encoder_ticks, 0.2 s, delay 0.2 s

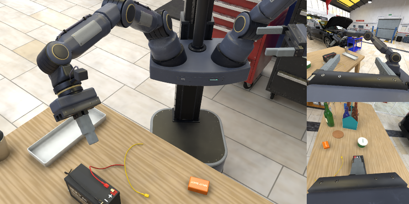R joints 12 51 -21 31 43 69 91, 743 -351 237, 61 45 -65, 74 -62 27, 0. L joints 18 20 10 90 60 91 68, 453 122 353, -4 -100 -7, -100 4 0, 110. Torso joints 486. Camera 1191 -189 779, -74 -2 -68, -3 100 0
2180,2632,1812,2401,2534,2828,3080,0,2253,2274,2157,3078,2736,3084,2822,110,486

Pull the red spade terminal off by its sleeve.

2188,2657,1813,2396,2543,2822,3129,15,2252,2275,2157,3076,2736,3082,2824,110,486
